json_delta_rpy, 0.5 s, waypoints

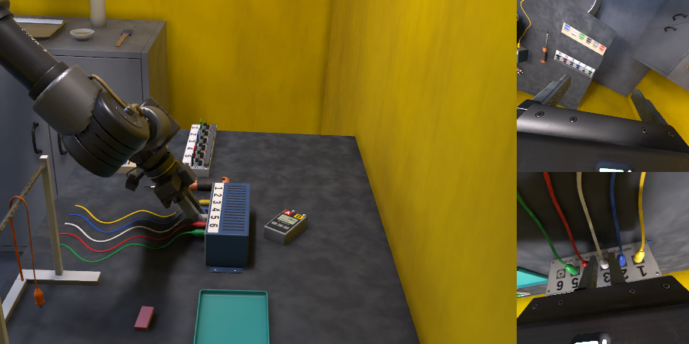R 499 -175 844, 54 -15 -83, 26 96 0, 20. L 444 390 1301, 0 0 -100, 0 100 0, 110. Camera 310 -1277 1533, 24 85 -46, 97 -25 4

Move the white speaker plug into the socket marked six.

{"right": {"position": {"x": 1.2, "y": 0.2, "z": -1.4}, "rotation": {"roll": 0.1, "pitch": 0.0, "yaw": 0.1}, "grip": 0.00}, "left": {"position": {"x": 0.2, "y": -0.1, "z": -0.3}}}
